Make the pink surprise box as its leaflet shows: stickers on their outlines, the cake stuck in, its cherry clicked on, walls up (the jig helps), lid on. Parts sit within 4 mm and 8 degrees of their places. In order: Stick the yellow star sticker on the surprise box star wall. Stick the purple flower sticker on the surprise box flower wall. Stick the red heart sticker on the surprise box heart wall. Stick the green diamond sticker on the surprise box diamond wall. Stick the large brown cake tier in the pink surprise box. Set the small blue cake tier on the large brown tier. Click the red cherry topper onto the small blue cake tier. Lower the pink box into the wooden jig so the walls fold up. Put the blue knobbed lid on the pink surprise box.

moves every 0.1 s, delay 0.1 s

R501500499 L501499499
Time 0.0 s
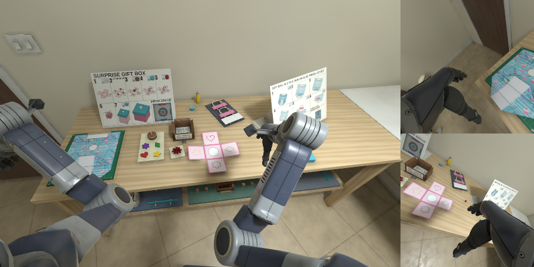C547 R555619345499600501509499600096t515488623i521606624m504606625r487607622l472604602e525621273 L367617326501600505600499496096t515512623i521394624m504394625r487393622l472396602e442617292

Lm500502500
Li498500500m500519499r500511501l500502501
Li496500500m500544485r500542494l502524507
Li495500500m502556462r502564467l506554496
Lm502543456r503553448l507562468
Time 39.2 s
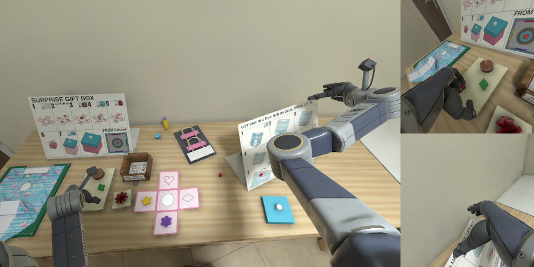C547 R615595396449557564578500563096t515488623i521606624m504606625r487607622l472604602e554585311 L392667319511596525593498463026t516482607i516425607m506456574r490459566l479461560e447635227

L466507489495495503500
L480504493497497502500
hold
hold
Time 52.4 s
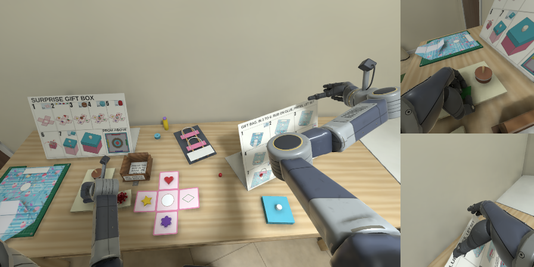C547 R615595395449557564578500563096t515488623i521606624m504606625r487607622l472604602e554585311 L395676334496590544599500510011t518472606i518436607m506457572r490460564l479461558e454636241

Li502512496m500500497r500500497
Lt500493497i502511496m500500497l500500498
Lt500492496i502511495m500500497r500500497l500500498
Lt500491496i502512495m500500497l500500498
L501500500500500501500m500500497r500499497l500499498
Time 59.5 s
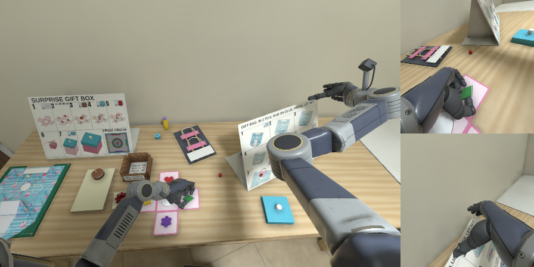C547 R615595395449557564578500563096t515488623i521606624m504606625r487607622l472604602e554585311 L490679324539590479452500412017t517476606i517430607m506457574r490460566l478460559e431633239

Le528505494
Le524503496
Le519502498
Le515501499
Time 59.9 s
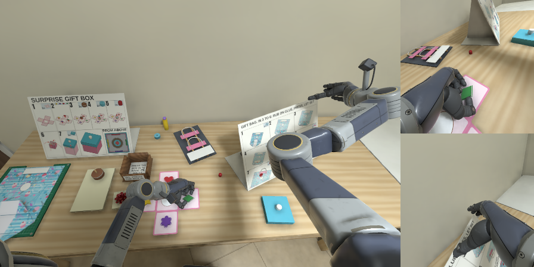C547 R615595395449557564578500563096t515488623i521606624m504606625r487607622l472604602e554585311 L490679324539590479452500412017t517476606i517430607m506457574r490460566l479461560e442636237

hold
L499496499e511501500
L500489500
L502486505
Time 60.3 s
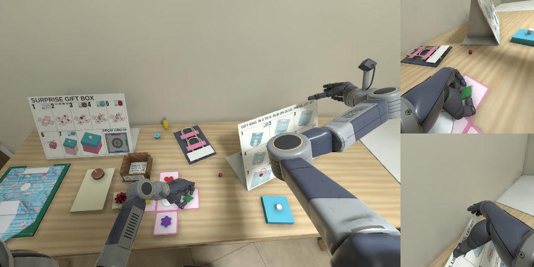C547 R615595395449557564578500563096t515488623i521606624m504606625r487607622l472604602e554585311 L490678324539590479452500412017t517476606i517430607m506457574r490460566l479461560e446636236

L507492511
L508500514
L505506509
L502508503
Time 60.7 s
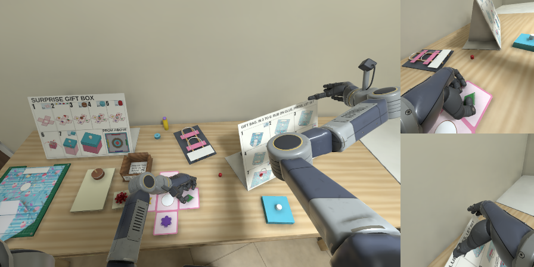C547 R615595395449557564578500563096t515488623i521606624m504606625r487607622l472604602e554585311 L492675328539590479452500412017t517476606i517430607m506457574r490460566l479461560e456636241

L499508499
L499505499
L499504499t499501501
L500499499
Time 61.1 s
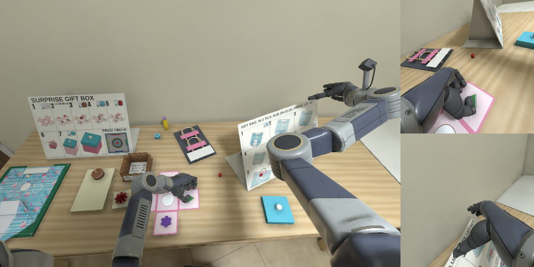C547 R615595395449557564578500563096t515488623i521606624m504606625r487607622l472604602e554585311 L492678330539590479452500412017t518475605i517430607m506457574r490460566l479461560e458636242

L500489498
L500480499t499502502
L499476499t500501500
L499480498
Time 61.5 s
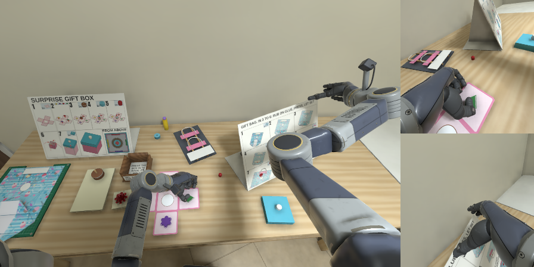C547 R615595395449557564578500563096t515488623i521606624m504606625r487607622l472604602e554585311 L492674329538590479452500412018t517476607i517430607m506457574r490460566l479461560e458636241

L499489498t500499499
hold
hold
hold
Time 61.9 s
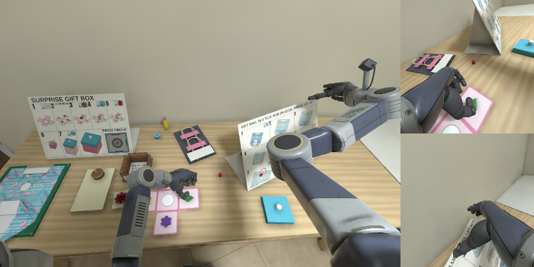C547 R615595395449557564578500563096t515488623i521606624m504606625r487607622l472604602e554585311 L492668329538590479452500412018t517476606i517430607m506457574r490460566l479461560e459636242

L500500499t500501501i499499502
Lt501505508i499493510
Lt501517516i498480516
Lt500528516i499473514
Lt499529510i500473506
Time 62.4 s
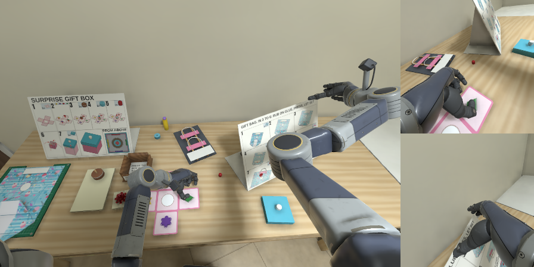C547 R615595395449557564578500563096t515488623i521606624m504606625r487607622l472604602e554585311 L492669329538590479452500412034t518486618i515416621m506457574r490460566l479461560e459636242

Lt499520502
Lt498509499
Lt498504499
hold
hold
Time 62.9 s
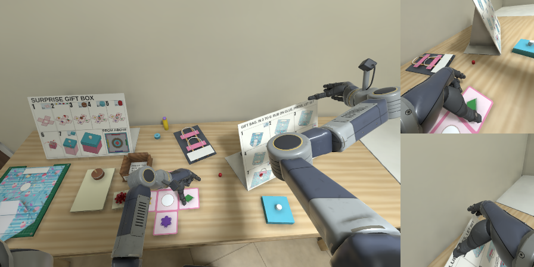C547 R615595395449557564578500563096t515488623i521606624m504606625r487607622l472604602e554585311 L492669329539590479452500412071t515512623i515395624m506457574r490460566l479461560e459636242

L492496498500494499500
L484492498501487498500
L478491497501484497500
L474491496501483496500t501496501i500504501e445494480
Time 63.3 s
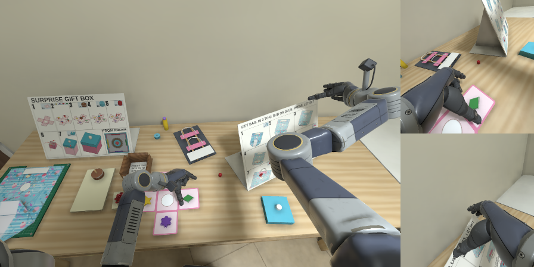C547 R615595395449557564578500563096t515488623i521606624m504606625r487607622l472604602e554585311 L488666329542589485463501407072t515512623i515395624m506457574r490460566l479461560e452636238

L470492496502482496500t501489501i500511501
L467492496502482497500t500489501i499511501
L464493495501482497500t500487500i500513500
L462494495501482496500t500497501i500504501
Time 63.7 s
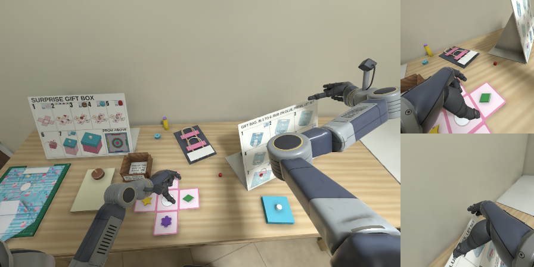C547 R615595395449557564578500563096t515488623i521606624m504606625r487607622l472604602e555585311 L475663328549587499489505401055t515502624i515406625m506457574r490460566l479461560e431632229

L460495496501482496500t500490501i501510501m500500498r500499498l500499498
L458495496501483497500t500497500i500502500m500499500r500499500l500499500
L455495497501483497500t500490500i500509500m500500499r500499499l500500499e496490480
L454495498501482497500t500486499i500512499m500500497r500500497l500500498e499492482
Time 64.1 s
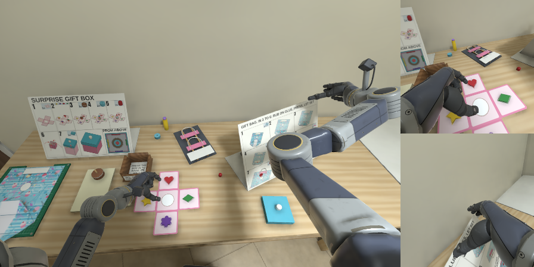C547 R615595396449557564578500563096t515488623i521606624m504606625r487607622l472604602e554585311 L457661327552584514516506402043t515493625i515414626m506456573r490460565l479460559e425627218

L453496498501482497500t500501500i500501500m500500501r500500501l500501500e503495485
L453497499501482497500i500494500l500500501e507497488
L453498500501482497500r500500502e509499492
L453499501501483497500
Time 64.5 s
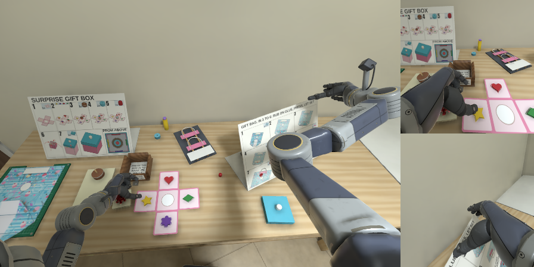C547 R615595396449557564578500563096t515488623i521606624m504606625r487607622l472604602e554585311 L437659327550582529543506410041t515492625i515416626m506456574r490460566l479461559e426624210

L453500502501483498500
L453500504501482498500
L454501506501482497500
L456502508501482497500e515513518
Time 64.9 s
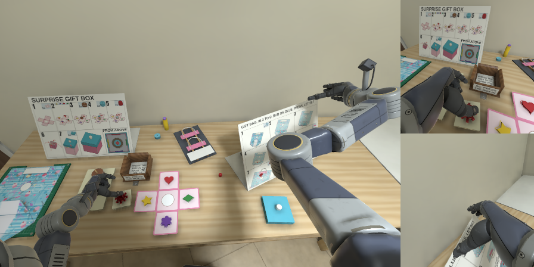C547 R615595396449557564578500563096t515488623i521606624m504606625r487607622l472604602e554585311 L416659329544579543565505424044t515494625i515413626m506456574r490460566l479461559e431626210

L458503510501482497500
L459504511501482498500
L462505513501483498500
L466506514501483498500e516511534
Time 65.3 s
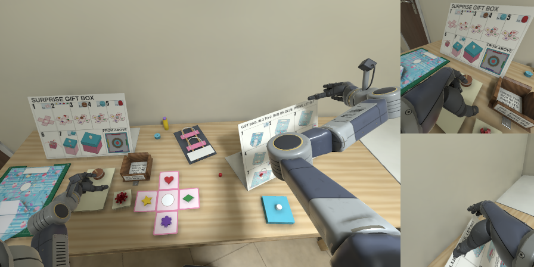C547 R615595396449557564578500563096t515488623i521606624m504606625r487607622l472604602e554585311 L397660334534577554583503444044t515494625i515413626m506456574r490460566l479461559e438632221

L471509515501484497500e498504523
L474509516501484498500e486500516
L482505511501489499500e488500510
L493500505
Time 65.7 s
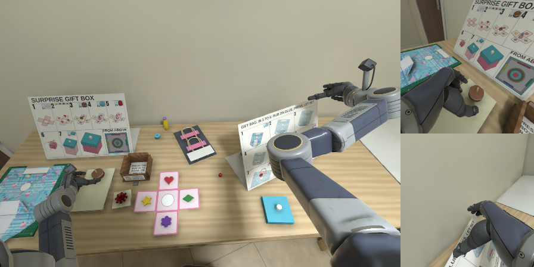C547 R615595395449557564578500563096t515488623i521606624m504606625r487607622l472604602e554585311 L384664340524575562593499464044t515494625i515413626m506456574r490460566l479461559e438634231

hold
hold
hold
hold
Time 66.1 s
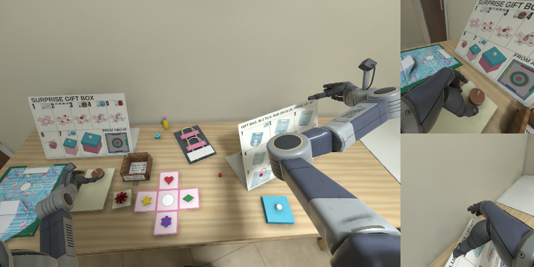C547 R615595395449557564578500563096t515488623i521606624m504606625r487607622l472604602e554585311 L383664341523574563594499466044t515494625i515413626m506456574r490460566l479461559e437634232

L501499499
hold
hold
L504504506
L507509514
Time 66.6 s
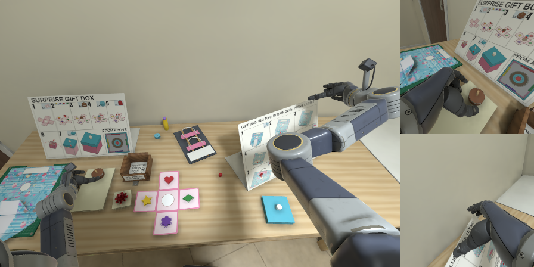C547 R615595395449557564578500563096t515488623i521606624m504606625r487607622l472604602e554585311 L384664341523574563594500466044t515494625i515413626m506456574r490460566l479461559e437634232

L507512514500500501500
L504511510
L503510505
L501509500
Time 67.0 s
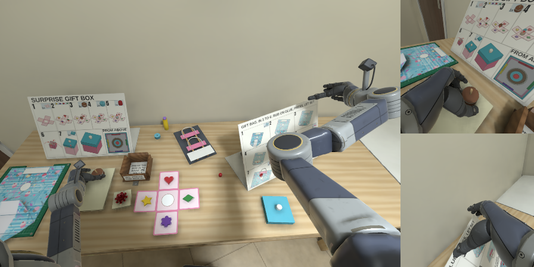C547 R615595395449557564578500563096t515488623i521606624m504606625r487607622l472604602e555585311 L386669347523575563594500466044t515494625i515413626m506456574r490460566l479461559e434634235

L501506498
hold
hold
L500499499t500498500i500502500
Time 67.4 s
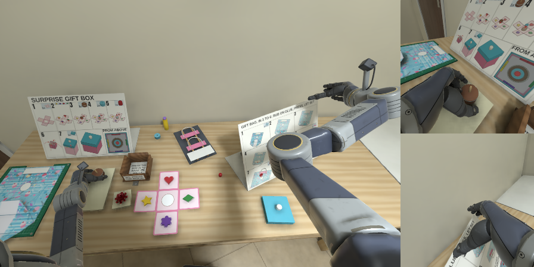C547 R615595395449557564578500563096t515488623i521606624m504606625r487607622l472604602e554585311 L386671347522575563594500466044t515494625i515413626m506456574r490460566l479461559e434634235

Lt500490500i500510500
hold
Lt500491499i500510499
Lt500491499i500507499
Lt500491500i500505500
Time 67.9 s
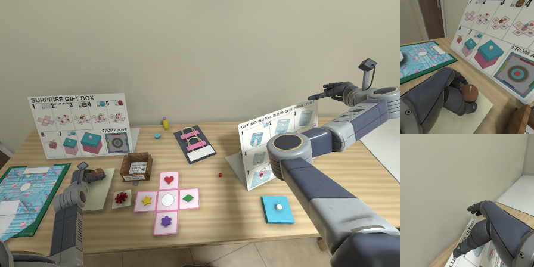C547 R615595395449557564578500563096t515488623i521606624m504606625r487607622l472604602e554585311 L386671347522575563594500466030t516485625i515423626m506456574r490460566l479461559e434634235

Lt500499500i500505500
Lt500491499i501513498m500500497r500500497l500500498
Lt501483496i502521495l501500497
Lt501481496i502521495m500500497r500500497
Lt501478495i503524494m500500497r500500497l501499497
Lm500500497r500500497
Lm500500497l500500498
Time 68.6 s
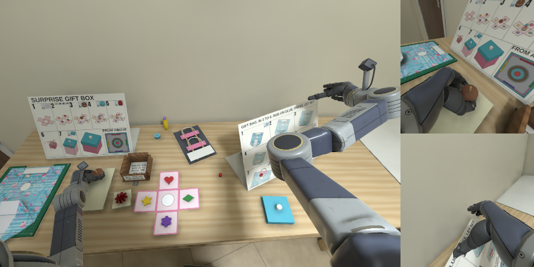C547 R615595395449557564578500563096t515488623i521606624m504606625r487607622l472604602e554585311 L386671347522575563594500466025t515481624i515426625m506456570r490460562l479460556e434634235

Lm500500497r500500497l500500498
hold
Lm500500497r500499497l500499498
L500496499
L501491498m500500497l500499498
L504484495500502500500m500499498r499499499
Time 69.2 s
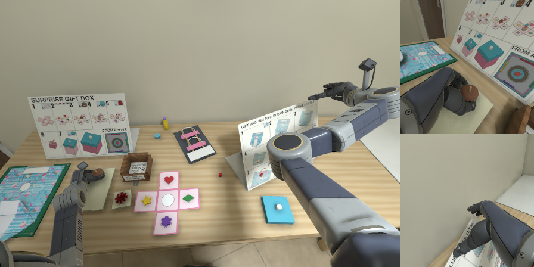C547 R615595395449557564578500563096t515488623i521606624m504606625r487607622l472604602e554585311 L386671347522575563594500466025t515482624i515427625m506456565r490459558l479459553e434634235

L508480492500504500500
L513481488500506500500e514502495
L518484486500508500500t502478495m500500499r500499499e527504499
L521486485500509500500
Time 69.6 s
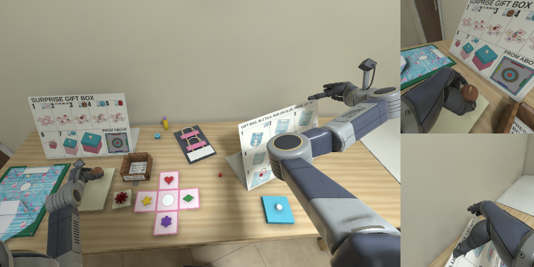C547 R615595395449557564578500563096t515488623i521606624m504606625r487607622l472604602e555585311 L390664344526575561592500461026t515482624i515427625m506455563r490458557l478459551e438635233

L520486488501509500500e524502501
L519489490501508500500e499498486
L519494490500507500500e482495474
L519496490499506500500e481493475
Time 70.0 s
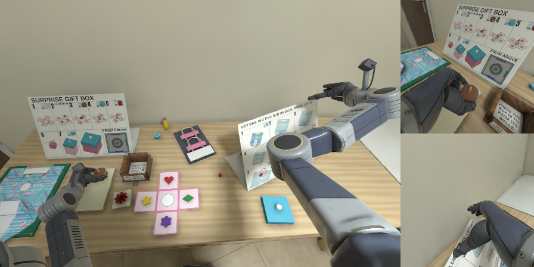C547 R615595395449557564578500563096t515488623i521606624m504606625r487607622l472604602e554585311 L398658340533574558587501450026t515482624i515427625m506455563r490458556l478459551e446635231

L520495491500506499500
L527494490500508499500
L539494488500511500500
L547497487500512500500
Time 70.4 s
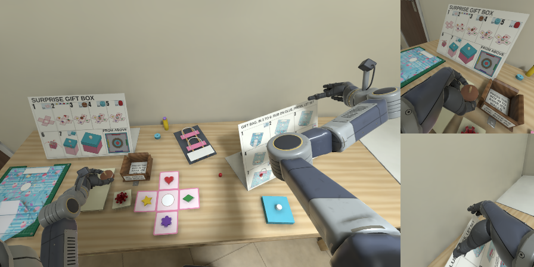C547 R615595396449557564578500563096t515488623i521606624m504606625r487607622l472604602e555585311 L409656336539574554581500442026t515482624i515427625m506455562r490458556l478459551e440632221

L550500487500513500500
L550502489500513500500e487489483
L549505489500512500500e488491488
L549508489500512499500
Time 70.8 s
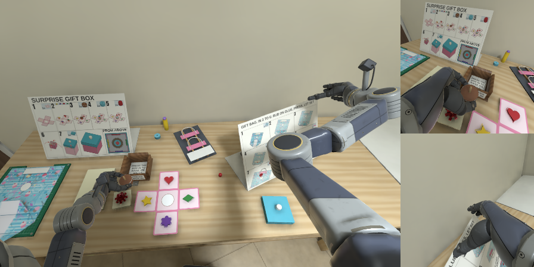C547 R615595396449557564578500563096t515488623i521606624m504606625r487607622l472604602e554585311 L430656331547575546569501428026t515482624i515427625m506455562r490458556l478459551e434627210

L549510489500512499500
L548512488500513500500
L546515487500513500500
L541516488500511500500
